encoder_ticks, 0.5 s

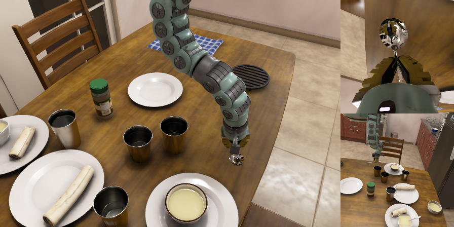R joints -125 -3 4 22 -160 25 47, 109 140 76, -19 -11 -98, 95 -28 -15, 2. Torso joints 824. Camera 450 650 754, -18 -70 -69, -96 26 -1
624,2009,2088,2293,230,2333,2584,2,824

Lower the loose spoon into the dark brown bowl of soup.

705,1995,2129,2335,340,2372,2807,0,823
